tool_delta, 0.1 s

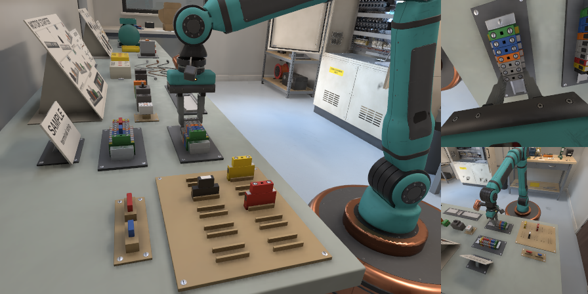R -63 263 733, 0 100 0, -96 0 -29, 37. Camera 312, 2 42 91, 100 -5 0

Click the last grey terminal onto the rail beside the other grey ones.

R501499514500500500490
